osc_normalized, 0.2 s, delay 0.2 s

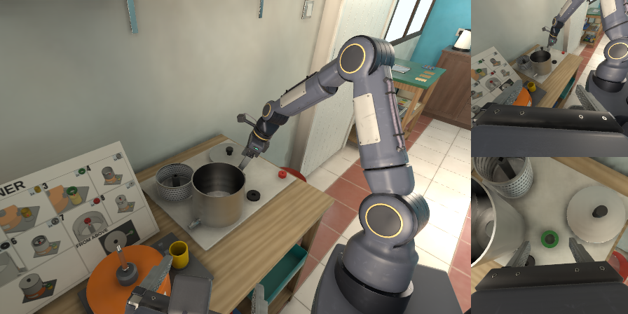R 458 -500 108, 41 4 -91, 10 -99 0, 78. L 363 103 369, 12 -88 -47, -99 -6 -14, 110. Base. Camera 303 266 689, 19 -79 -59, -96 -27 5

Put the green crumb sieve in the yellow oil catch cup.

[0.018, 0.004, -0.139, 0.000, 0.000, 0.000, -0.43, 0.001, 0.001, 0.000, 0.000, 0.000, 0.000, -1.00, 0.000, 0.000, 0.000]
